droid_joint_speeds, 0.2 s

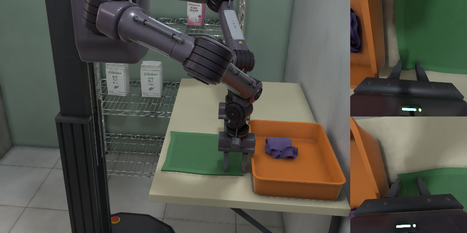R joints 76 27 -115 89 -58 -13 61, 430 -120 795, 0 0 -100, -100 -1 0, 44. L joints 81 21 -123 89 -54 -8 69, 424 97 795, 0 0 -100, -100 -1 0, 36. Torso joints 806. Base. Camera 371 -1217 1531, -11 89 -45, 99 12 0

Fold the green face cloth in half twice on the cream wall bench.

[-0.01, 0.06, 0.00, 0.15, -0.01, -0.08, 0.07, 0.69, 0.00, 0.05, 0.00, 0.12, -0.01, -0.06, 0.04, 0.77, -0.001, 0.000, 0.000, 0.00]
